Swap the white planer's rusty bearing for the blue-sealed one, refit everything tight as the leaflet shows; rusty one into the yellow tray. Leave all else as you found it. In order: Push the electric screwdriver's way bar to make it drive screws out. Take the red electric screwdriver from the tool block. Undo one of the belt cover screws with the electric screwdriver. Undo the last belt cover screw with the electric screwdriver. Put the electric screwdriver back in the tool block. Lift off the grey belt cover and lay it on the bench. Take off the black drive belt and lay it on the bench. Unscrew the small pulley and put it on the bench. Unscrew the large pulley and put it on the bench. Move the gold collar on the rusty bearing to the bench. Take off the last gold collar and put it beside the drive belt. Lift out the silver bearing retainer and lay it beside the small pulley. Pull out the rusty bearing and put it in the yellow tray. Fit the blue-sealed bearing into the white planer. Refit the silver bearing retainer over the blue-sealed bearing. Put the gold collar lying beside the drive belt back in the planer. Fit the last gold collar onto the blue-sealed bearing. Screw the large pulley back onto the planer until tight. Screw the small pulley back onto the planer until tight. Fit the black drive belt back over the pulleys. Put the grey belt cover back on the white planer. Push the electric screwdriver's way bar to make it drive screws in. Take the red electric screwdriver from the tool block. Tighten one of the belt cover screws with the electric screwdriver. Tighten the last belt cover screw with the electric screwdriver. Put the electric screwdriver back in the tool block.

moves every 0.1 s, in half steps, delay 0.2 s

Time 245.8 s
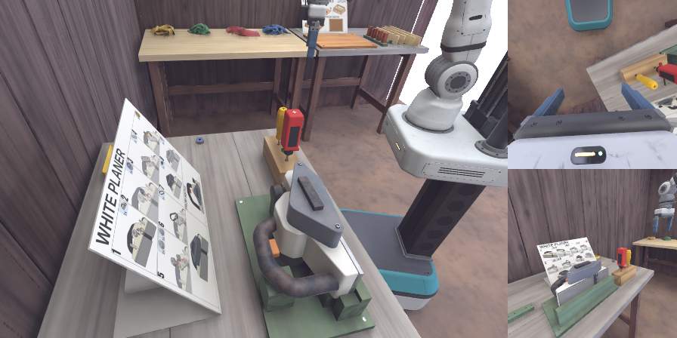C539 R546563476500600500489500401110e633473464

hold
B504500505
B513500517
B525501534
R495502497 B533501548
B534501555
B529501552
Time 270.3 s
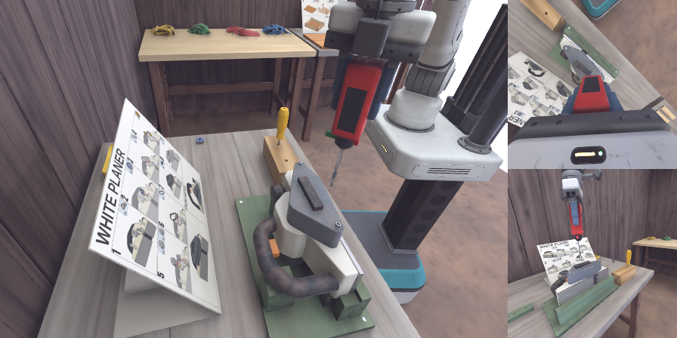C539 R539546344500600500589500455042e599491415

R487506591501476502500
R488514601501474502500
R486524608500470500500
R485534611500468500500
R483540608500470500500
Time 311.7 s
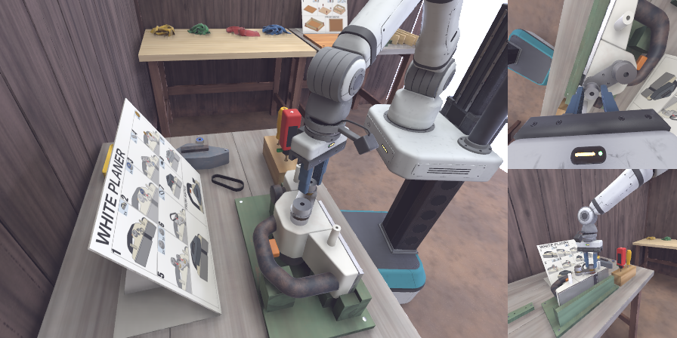C539 R535597353500600500425500433032e592496414

hold
hold
hold
hold
R500500500498454501500
R500500500498406501500
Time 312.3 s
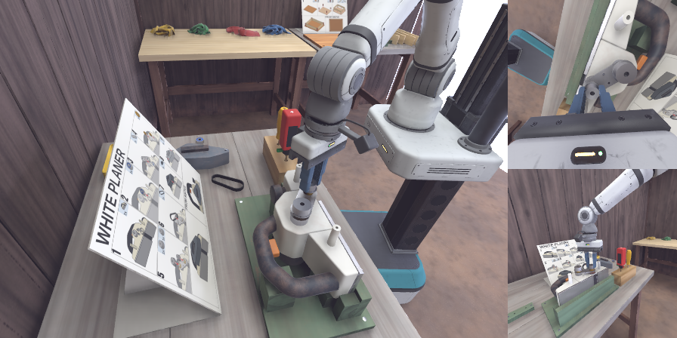C539 R535597353500600500425500433024e592496414

R500500500500380500500
R500500500500380500500
R500500500500380500500
R500500500500378500500
R499500498500378500500
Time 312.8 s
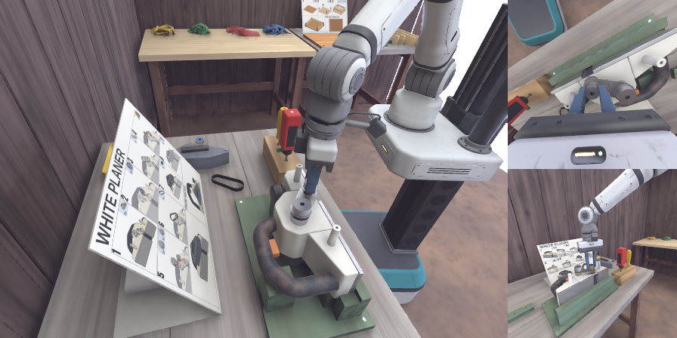C539 R535597353500600500508500400024e592495414

R499500498498378501500
R499500498498380501500
R499500498498380501500
R499500498500378500500
R499500498500378500500
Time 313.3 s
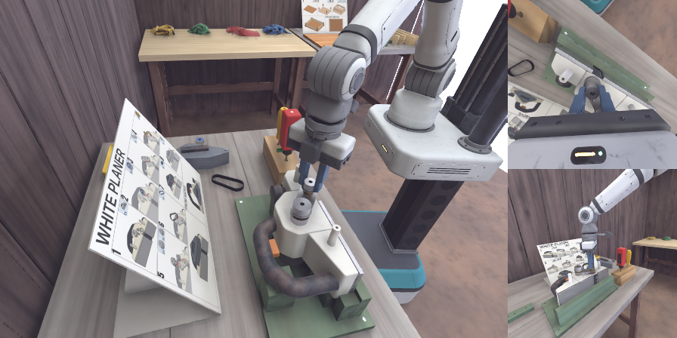C539 R535597353500600500590500456024e592495414

R499500498500378500500
R499500498498380501500
R500500500498380501500
R500500500500380500500
R500500500500378500500
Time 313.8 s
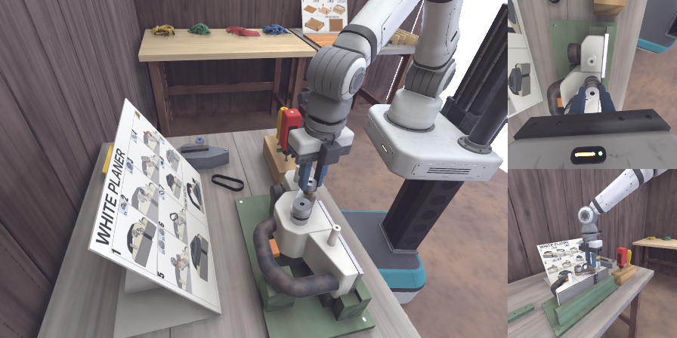C539 R535597353500600500583500556024e592495414

R500500500500378500500
R500502500500378500500
R500502500500378500500
R500502500498380501500
R500502500500388500510
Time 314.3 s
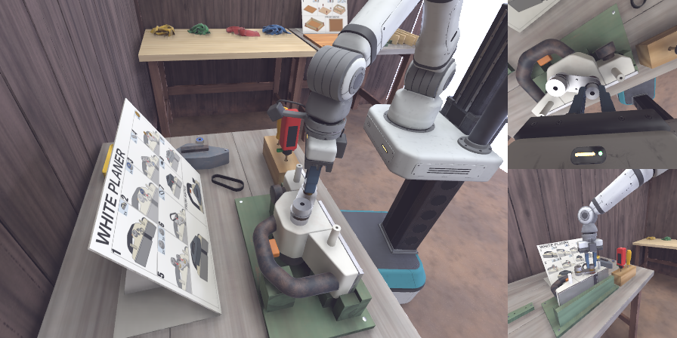C539 R535596353500600500493500600024e592496414

R500502500500426500507
R500502500500468500500
hold
R500498500500508500500
R500498500500546500500
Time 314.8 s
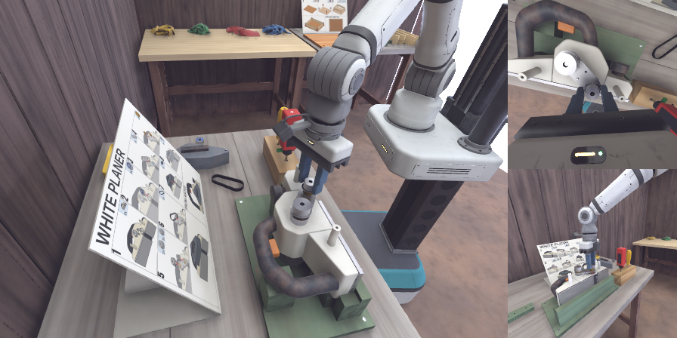C539 R535597353500600500443500582031e592496414

R500500500500588500500
R500500500500614500500
R500500500500622500500
R500500500500622500500
R500500500500622500500
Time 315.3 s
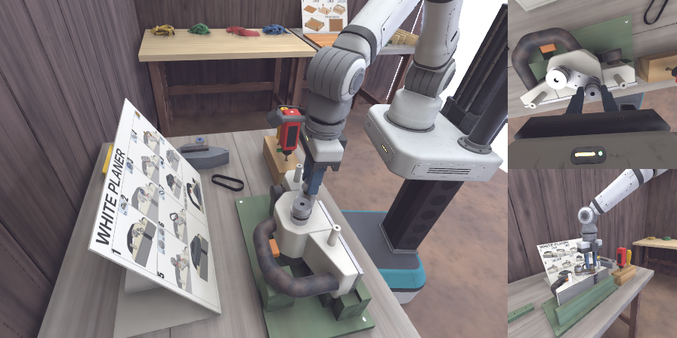C539 R535597353500600500521500598031e592496414

R501498502500620500500
R501498502500620500500
R500500500500620500500
R500500500500622500500
R502500499499622498500
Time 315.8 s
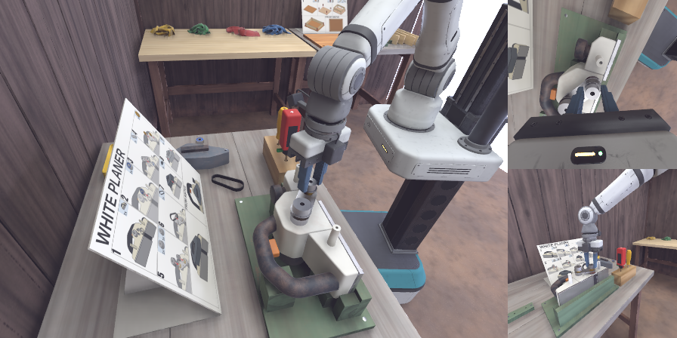C539 R535597353499600500591500542031e593495414

R502498499499622498500
R500500500500620500500
R498500501502620499500
R500500500502620499500
R500498500500622500500
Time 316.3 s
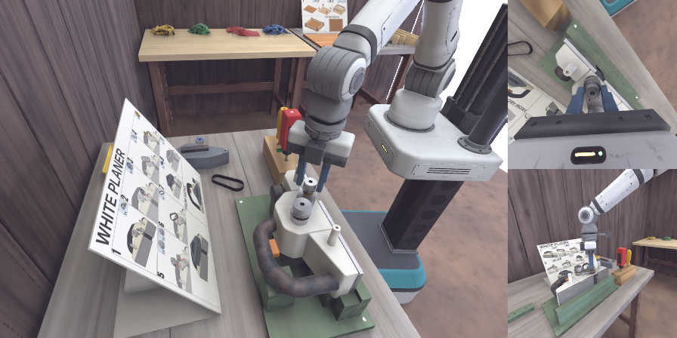C539 R535597353500600500575500434031e592495414

R500500500500622500500
R500500500500620500500
R500500500500620500500
R500500500500620500500
R503500500500622500500
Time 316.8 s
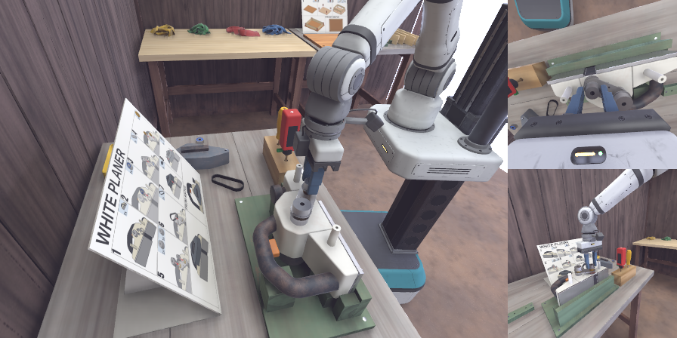C539 R535597353500600500491500400031e592496414

R501498502500614500500
R500498500500576500500
hold
hold
hold
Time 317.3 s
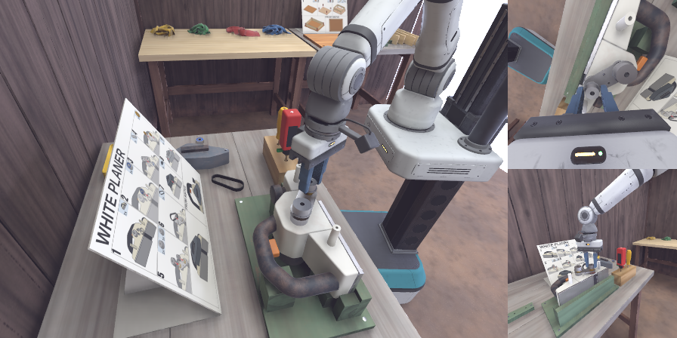C539 R535597353500600500425500433031e592496414

R500498500498500501483
hold
R500498500500500500500
hold
hold
hold
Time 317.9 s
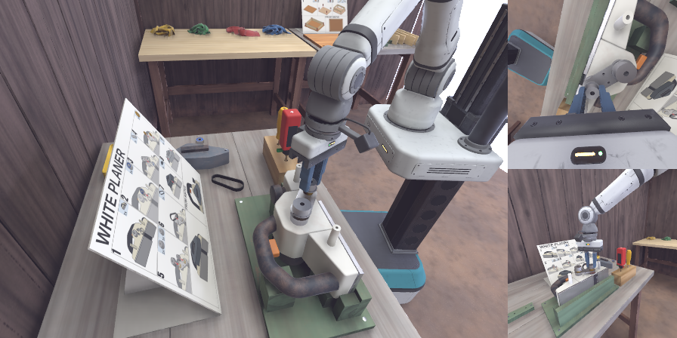C539 R535596353500600500425500433024e592495414

R500500500500454500500
R500500500500406500500
R500500500500380500500
R500500500500380500500
R500500500500380500500
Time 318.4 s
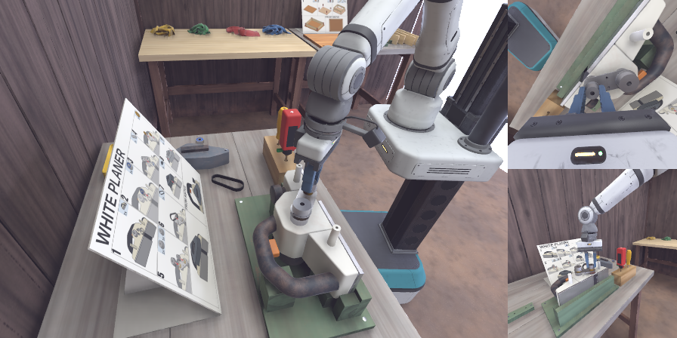C539 R535596353500600500467500406024e592495414

R500500500500378500500
R500500500500378500500
R500500500500380500500
R500500500500380500500
R500500500498378501500
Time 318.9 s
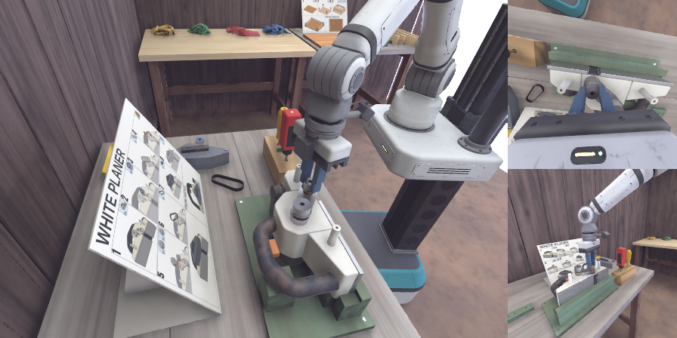C539 R535596353500600500565500424024e592495414

R500500500498378501500
R500500500500378500500
R500500500500380500500
R500500500500380500500
R500500500500380500500
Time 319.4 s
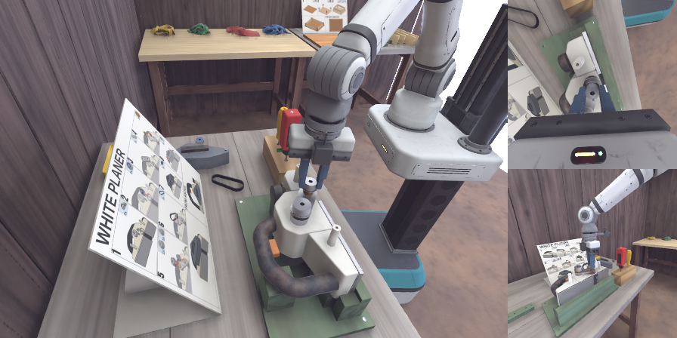C539 R535596353500600500596500527024e592495414

R500500500498378501500
R500500500498378501500
R500500500500378500500
R500500500500378500500
R500500500498378501500
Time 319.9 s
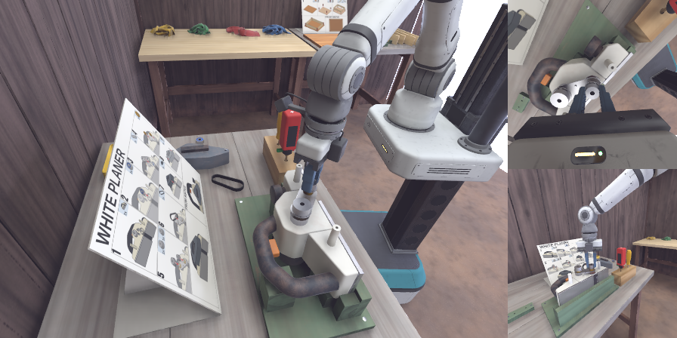C539 R535596353500600500535500594024e592495414

R500500500498380501500
R500500500498388501500
R500498500500426500500
R500494500500468500500
R500490500
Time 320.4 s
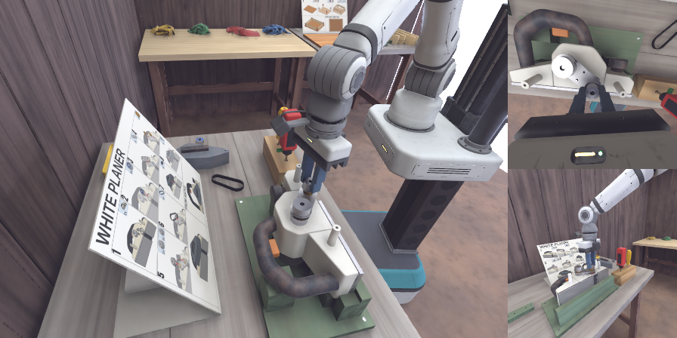C539 R535596353500600500445500584024e593495414

R500488500
R500490500
hold
hold
hold
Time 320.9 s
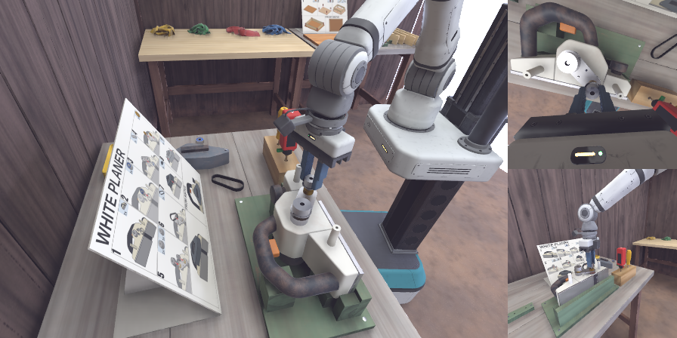C539 R535594353500600500443500582024e593495414

R495482507500516500500
R488464516500534500500
R469456540500560500500
R452466563500582500500
R438478581502592499500
R435486586502590499500
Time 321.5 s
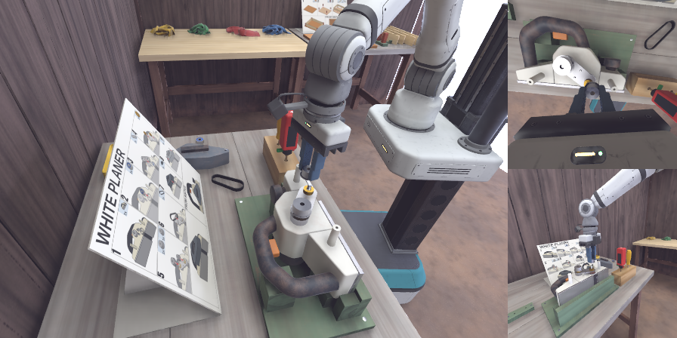C539 R531588358499600500469500595024e593492419

R441494578500578500500
R448500572500570500500
R450514576500574500500
R447526586503584500500
R451542596503592500500
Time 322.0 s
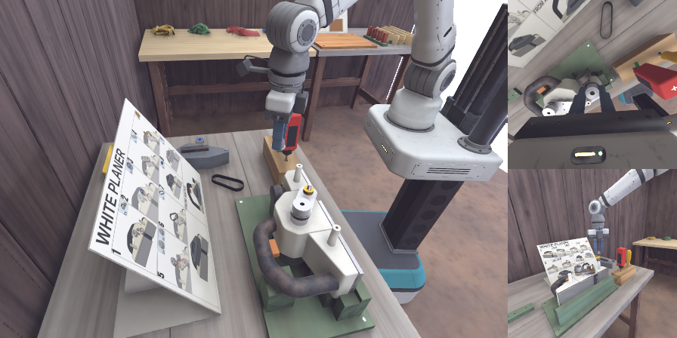C539 R516586378500600499539501592024e587492428

R456552599500596500500
R465564597500598500500
R468570594500596500500
R475576590503594500500
R477580589501592502500
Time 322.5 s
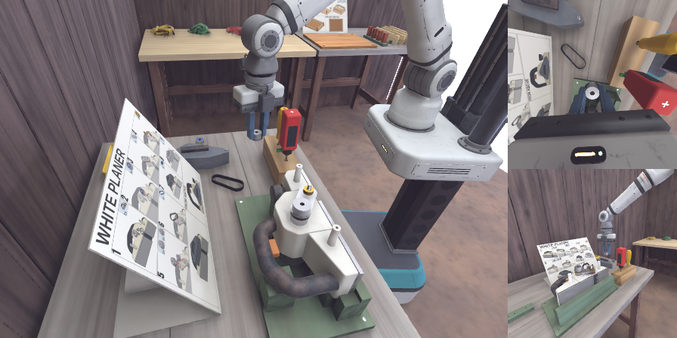C539 R504600403500600500596500528024e578495436

R480582587500592500500
R482586585500594500500
R482588580500594500500
R484590573500592500500
R489582555500578500500
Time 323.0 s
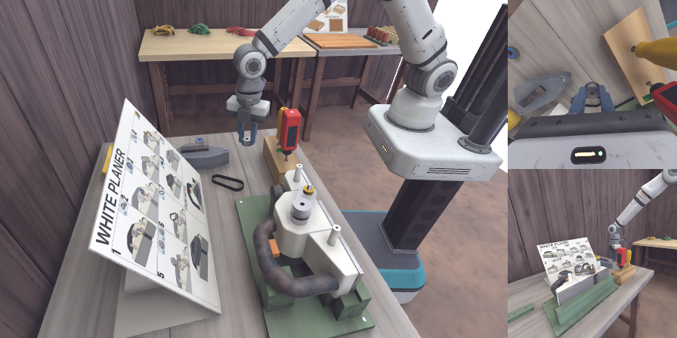C539 R500619423500600500590500457024e568502443

R494570532501558502500
R498548513501532502500
R500528503
R498512501500502500500
R500508500
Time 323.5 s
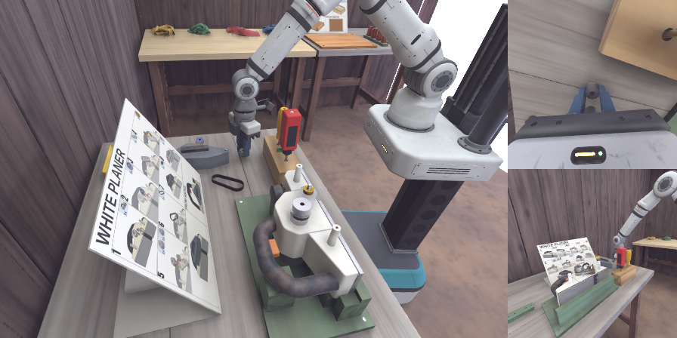C539 R498637433500600500557500418024e560510446

hold
hold
hold
R502500499500500500513
hold
R500498500
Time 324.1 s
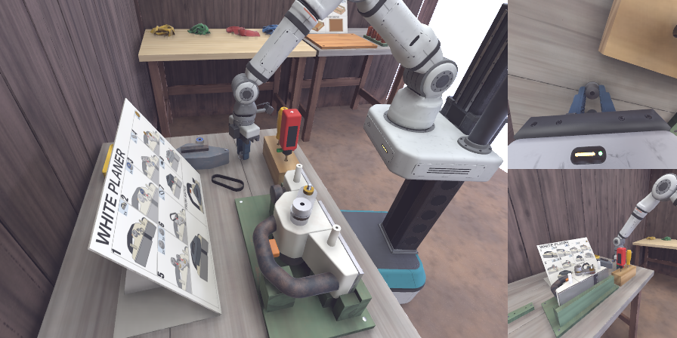C539 R497638433500600500557500418024e560511446

hold
hold
hold
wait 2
R501480502500500500509
R502456499
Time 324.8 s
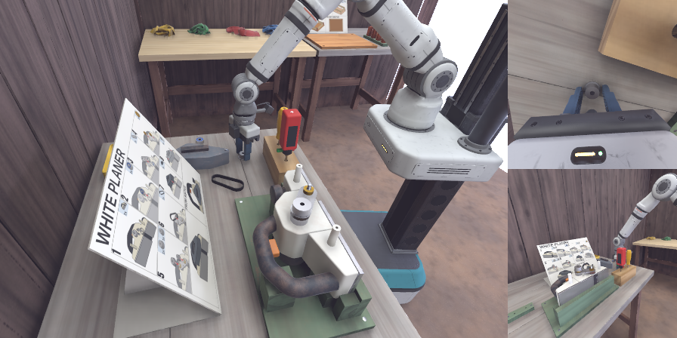C539 R497637433500600500557500418037e560510446

R505428490
R509414476
R514408456
R523410438
R528416425
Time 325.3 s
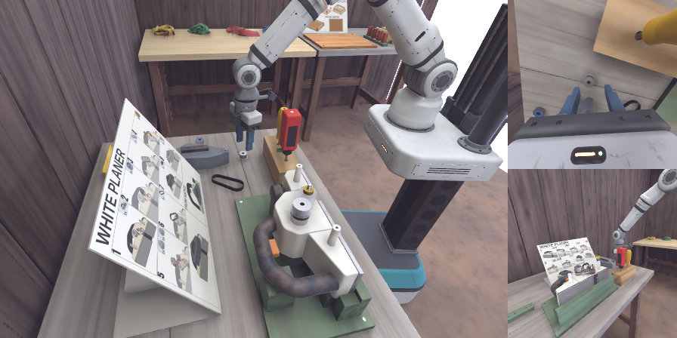C539 R499621428499600500557500418046e568501445

R530422418
R530426416
R530426416
R530426416
R530426416
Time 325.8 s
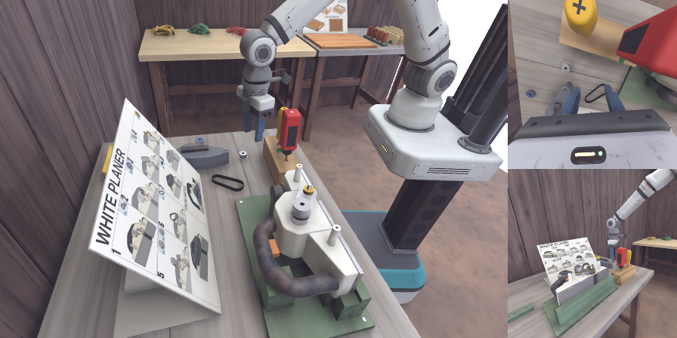C539 R506601408499600500557501418046e580493438

R531432411
R532438406
R532452400
R532464397
R534478393
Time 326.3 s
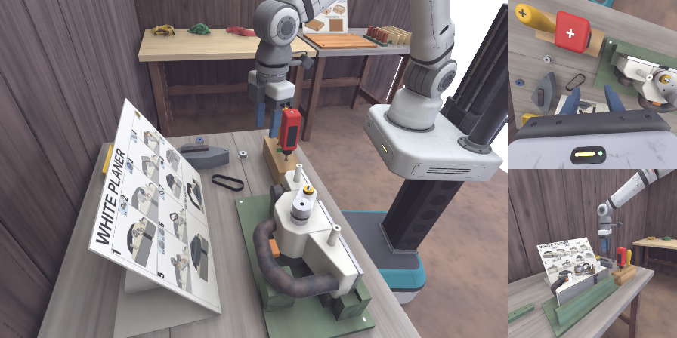C539 R514585386499600500557501418046e588490431

R534488390
R535494388
R533498392499502498500
R531498401499508498500
R526498414499520498500
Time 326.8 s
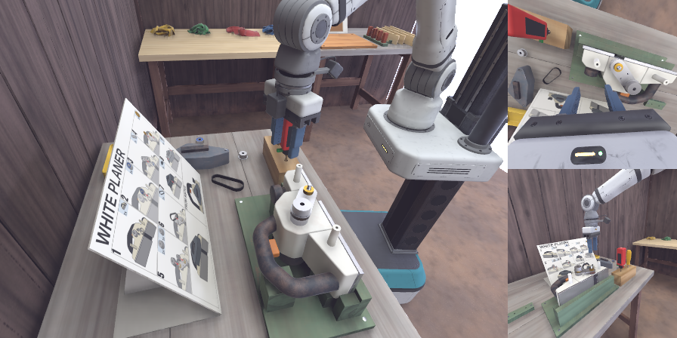C539 R523582359500600500557501418046e589495418

R520498432500546500500
R515500450500570500500
R511502467498586501500
R509500474498594501500
R507502481500598500500
